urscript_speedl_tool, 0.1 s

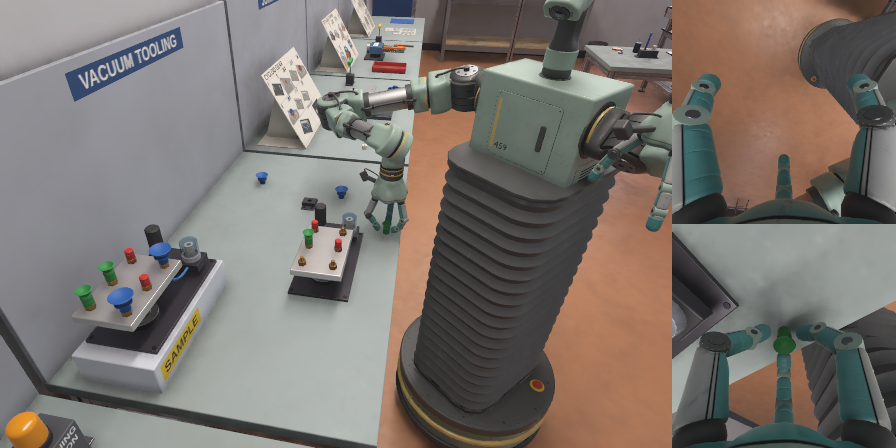R 142 672 957, 0 100 0, 97 0 26, 33, tips 0 -26 146, 21 12 145, -21 12 145. L 497 355 590, 0 100 0, -60 0 80, 142, tips 0 82 147, 71 -41 147, -71 -41 147. Base. Camera 700, 0 57 82, 100 -1 0

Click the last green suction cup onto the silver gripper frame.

speedl(in_tool([0.000, 0.005, 0.002, 0.00, 0.00, 0.00]), a=5) # right
rq_move(195) # right
set_thumb([0.000, -0.054, 0.022]) # right
set_index([0.066, 0.034, 0.023]) # right
set_middle([-0.066, 0.044, 0.023]) # right
speedl(in_tool([0.000, 0.000, 0.000, 0.00, 0.00, 0.00]), a=5) # left
rq_move(0) # left
set_thumb([0.000, 0.000, 0.000]) # left
set_index([0.000, 0.000, 0.000]) # left
set_middle([0.000, 0.000, 0.000]) # left
set_base([0.000, 0.000, 0.00])
